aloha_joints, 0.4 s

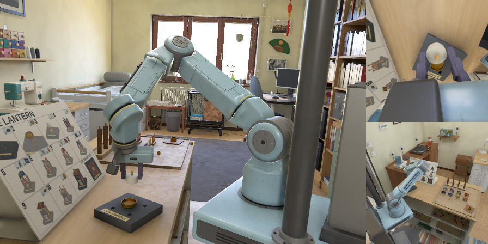R joints 6 55 71 124 -99 87 134, 396 236 94, 18 -23 -96, -79 -62 0, 35. Torso joints 564. Base. Camera -179 821 413, 54 -82 -19, -83 -56 4
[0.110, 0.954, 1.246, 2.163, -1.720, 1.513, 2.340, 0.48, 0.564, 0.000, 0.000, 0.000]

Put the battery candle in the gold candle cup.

[-0.041, 1.008, 1.231, 2.123, -1.713, 1.555, 2.534, 0.01, 0.563, 0.000, 0.000, 0.000]
